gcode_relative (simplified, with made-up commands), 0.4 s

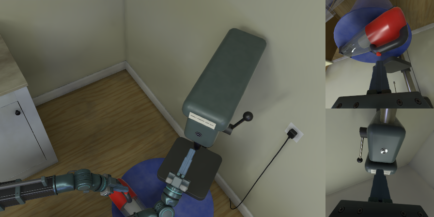R 935 -193 1191, 74 40 54, -47 88 0, 0. L 714 -76 885, 62 -23 -75, 35 94 0, 0. Camera 476 -542 2189, 38 46 -80, 82 -56 8

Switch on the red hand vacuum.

T2 G91 G1 X1.2 Y0.2 Z-19.1 A2.6 B6.8 C0.0 S0.0
